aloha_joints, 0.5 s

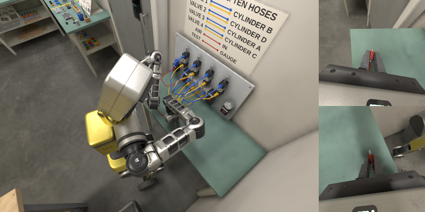R joints 87 -8 -115 89 88 -102 4, 334 -22 47, 7 -59 -81, -100 -9 -2, 15. L joints 94 24 -144 133 72 -99 19, 243 301 45, 7 78 -62, 100 -9 -1, 15. Torso joints 405. Base. Camera 110 -379 986, 16 51 -84, 93 -37 -5
[1.648, 0.423, -2.511, 2.320, 1.255, -1.736, 0.339, 0.13, 1.516, -0.144, -2.001, 1.561, 1.541, -1.782, 0.075, 0.13, 0.405, 0.000, 0.000, 0.000]

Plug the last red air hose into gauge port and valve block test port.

[1.686, 0.148, -2.321, 2.399, 1.445, -1.820, 0.275, 0.00, 1.700, 0.029, -2.021, 1.989, 1.365, -1.720, 0.063, 0.00, 0.403, 0.000, 0.000, 0.000]
